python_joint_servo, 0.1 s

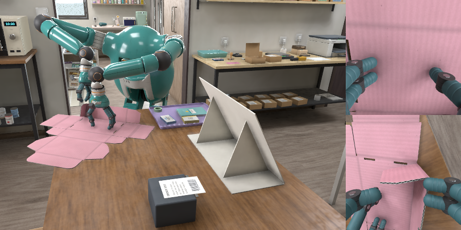R joints 133 65 -108 123 -100 62 86, 489 -130 85, 29 2 -96, -96 -5 -29, 52, tips 0 -37 130, 12 32 130, -12 32 129. L joints 111 29 -81 66 -91 82 -32, 582 -5 19, 1 1 -100, -5 -100 -1, 72, tips 0 45 146, 12 -44 147, -12 -44 147. Torso joints 372. Base. Camera 1648 544 545, -91 -18 -38, -20 98 2
right.servo_j([2.321, 1.128, -1.887, 2.148, -1.743, 1.073, 1.504])
right.gripper.move(0.052)
right.move_thumb(0.000, -0.037, 0.130)
right.move_index(0.012, 0.032, 0.130)
right.move_middle(-0.012, 0.032, 0.129)
left.servo_j([1.942, 0.508, -1.415, 1.147, -1.588, 1.431, -0.561])
left.gripper.move(0.072)
left.move_thumb(0.000, 0.045, 0.146)
left.move_index(0.012, -0.044, 0.147)
left.move_middle(-0.012, -0.044, 0.147)
torso.move(0.372)
base.move(0.000, 0.000, 0.000)

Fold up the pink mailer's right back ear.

right.servo_j([2.311, 1.197, -1.872, 2.059, -1.614, 1.039, 1.093])
right.gripper.move(0.044)
right.move_thumb(0.000, -0.032, 0.131)
right.move_index(0.012, 0.029, 0.130)
right.move_middle(-0.012, 0.029, 0.129)
left.servo_j([1.932, 0.493, -1.426, 1.129, -1.597, 1.423, -0.565])
left.gripper.move(0.075)
left.move_thumb(0.000, 0.049, 0.147)
left.move_middle(-0.012, -0.043, 0.147)
